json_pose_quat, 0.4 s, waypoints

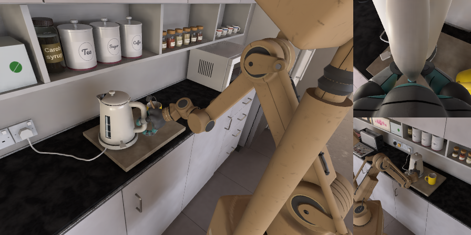R 499 463 124, 14 88 -46, 79 -38 -48, 25, tips 0 -7 118, 8 5 119, -46 26 117. Camera -219 412 651, 82 -13 -56, -9 -99 8
{"arm": {"position": [0.499, 0.463, 0.124], "rotation": [0.437, -0.779, -0.349, -0.283], "gripper": 0.025, "thumb": [0.000, -0.007, 0.118], "index": [0.008, 0.005, 0.119], "middle": [-0.046, 0.026, 0.117]}}

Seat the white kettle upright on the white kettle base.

{"arm": {"position": [0.499, 0.464, 0.122], "rotation": [0.433, -0.781, -0.351, -0.283], "gripper": 0.019, "thumb": [0.002, 0.003, 0.110], "index": [-0.004, -0.006, 0.106], "middle": [-0.038, 0.019, 0.116]}}
